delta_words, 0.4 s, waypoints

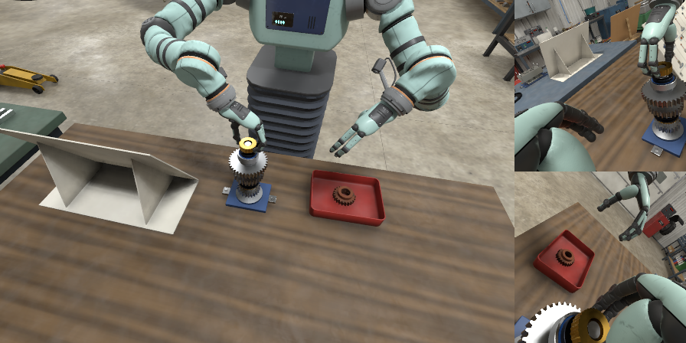R -18 410 444, -1 100 1, 92 1 -40, 33, tips 13 16 105, 19 61 106, 4 62 105. L 203 389 434, -33 91 26, 61 0 79, 68, tips 13 1 105, 18 -80 106, 3 -80 105. Base. Camera 625, 1 76 65, 100 -1 0

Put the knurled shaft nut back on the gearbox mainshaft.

R down 2 cw 46 close 15t503520495i499488497m500494498 L right 0 open 1t500501500m500500500 B500500500
